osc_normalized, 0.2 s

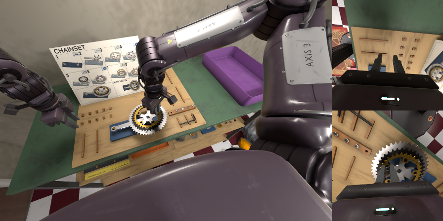R 420 -79 951, 0 0 -100, -61 79 0, 12. L 464 268 970, 0 0 -100, 100 0 0, 30. Base. Camera 123 -23 1389, 53 -19 -83, -33 -94 0

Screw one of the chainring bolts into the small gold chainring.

[0.001, 0.001, -0.001, -0.003, 0.003, -0.691, 0.84, 0.000, 0.000, 0.000, 0.000, 0.000, 0.000, 0.45, 0.000, 0.000, 0.000]
